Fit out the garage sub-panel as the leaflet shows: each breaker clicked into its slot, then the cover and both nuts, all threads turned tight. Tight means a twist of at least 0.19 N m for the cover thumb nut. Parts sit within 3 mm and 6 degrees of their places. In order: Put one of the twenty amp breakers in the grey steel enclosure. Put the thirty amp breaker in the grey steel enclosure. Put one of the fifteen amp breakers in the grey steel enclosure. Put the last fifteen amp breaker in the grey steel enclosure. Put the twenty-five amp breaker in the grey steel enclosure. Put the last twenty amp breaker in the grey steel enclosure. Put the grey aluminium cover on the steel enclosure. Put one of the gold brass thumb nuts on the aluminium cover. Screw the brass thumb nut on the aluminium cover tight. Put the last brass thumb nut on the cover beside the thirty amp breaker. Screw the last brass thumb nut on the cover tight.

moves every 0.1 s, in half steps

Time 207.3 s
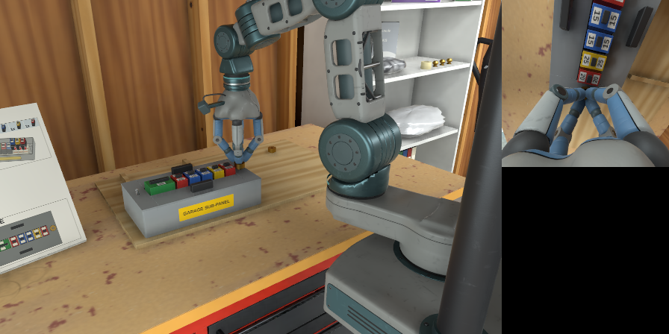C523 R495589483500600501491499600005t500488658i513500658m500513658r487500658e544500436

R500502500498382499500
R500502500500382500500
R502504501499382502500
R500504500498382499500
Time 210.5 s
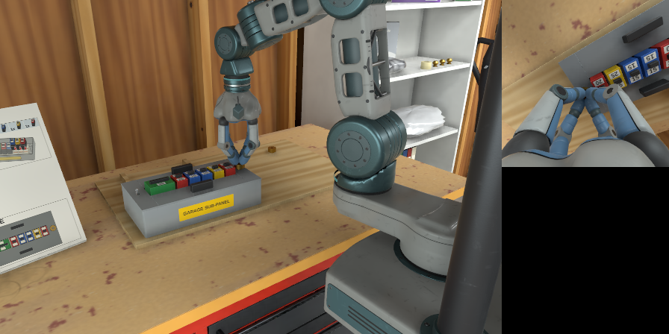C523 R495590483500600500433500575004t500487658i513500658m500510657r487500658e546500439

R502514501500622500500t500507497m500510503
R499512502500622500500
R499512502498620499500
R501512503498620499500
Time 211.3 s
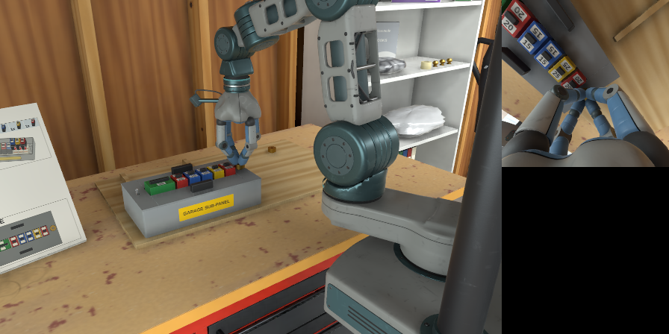C523 R495591483500600500585500553004t500489658i513500658m500513657r487500658e540501433

R502512501500620500500m500495501
R502512501500620500500m500493500
R498514499500616500500t500501499m500496500
R496514500499596502500t500503498m500498500
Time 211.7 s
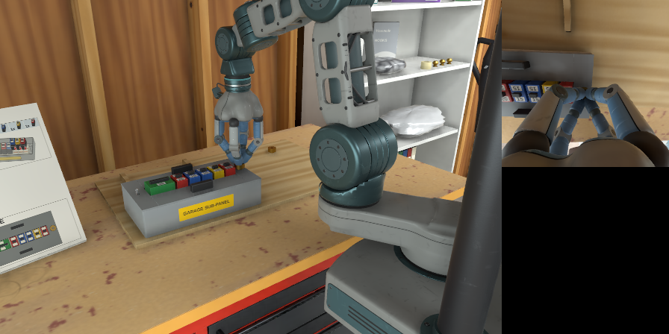C523 R496590483501600500595500470004t500487658i513500658m500509658r486500658e537501431

R496514500499570502500t500505497m500500501
R496514500500540500500t500506497m500502500
Rt500503499m500503499r502500499
Rt500500501m500505499
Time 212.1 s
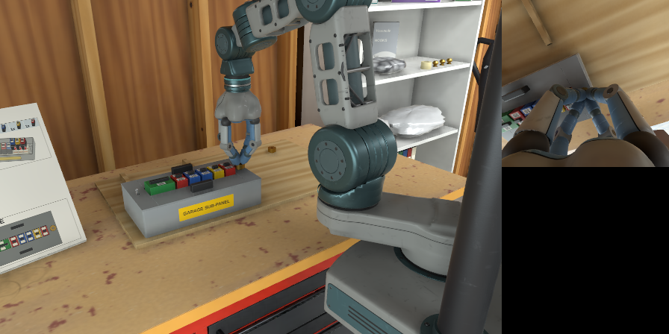C523 R496591483501600500581499441002t500489657i513500658m500511657r487500658e536501430

Rt500499501m500505500
Rt500497502
R499504497t500495503m500500502
R498498499500498500500t500493504m500498501
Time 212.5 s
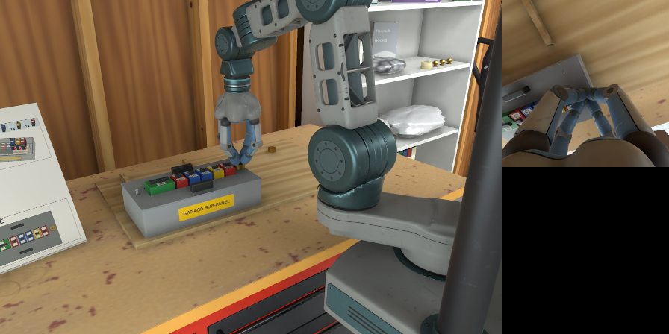C523 R496590483500600500581500441006t500490657i513500658m500515657r487500658e536501430

R498498499500478500500t500493504m500497501
R500500500500450500500t500498501m500498500
R502502501500420500500t500503498
R500502500500396500500t500504497
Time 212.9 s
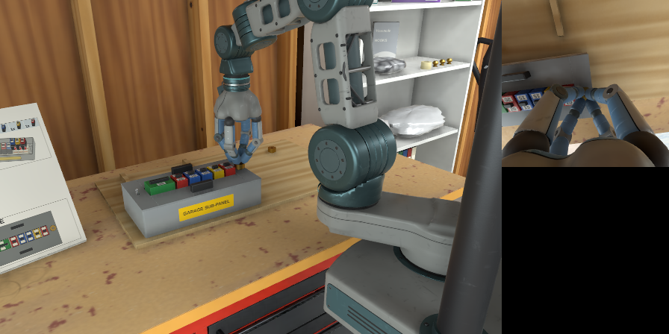C523 R495590483500600500596500472009t500485660i512500658m500513658r488500658e537501430

R500502500500384500500t500503498
R502504501500382500500t500502499
R502504501500382500500
R500502500498382499500
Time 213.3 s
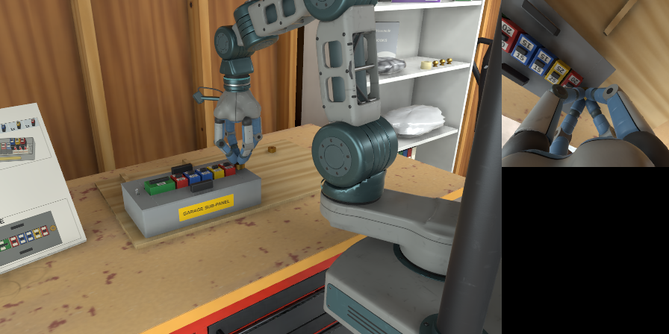C523 R495590483500600501584499555007t500487658i512500658m500513658r488500658e540501432

R500502500498382499500
R500504500499384502500
R500504500499384502500
R500502500500382500500
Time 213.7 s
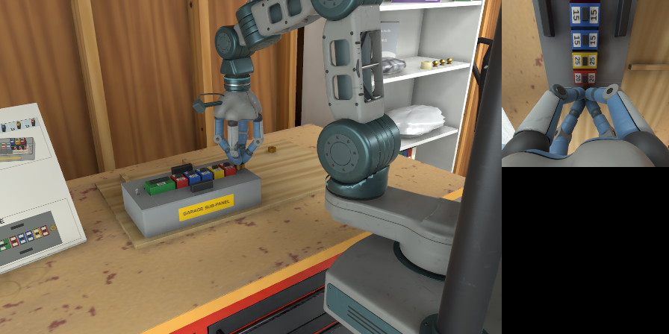C523 R495590483500600500512500599007t500487658i512500658m500513658r488500658e543500436

R500502500500382500500
R500502500498382499500
R500502500500384500500
R500502500500384500500
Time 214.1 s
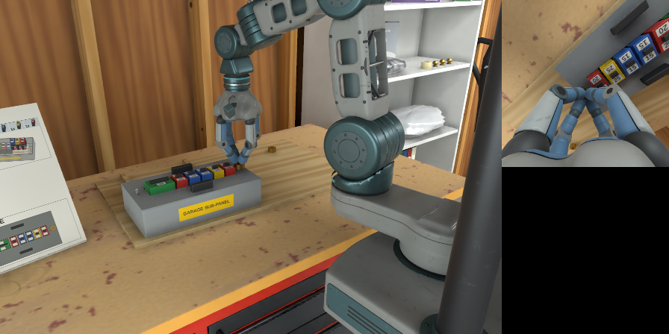C523 R495590483500600500432500573007t500487658i512500658m500513658r488500658e546500439

R500502500500382500500
R500502500500382500500
R500504500500382500500
R500504500500382500500
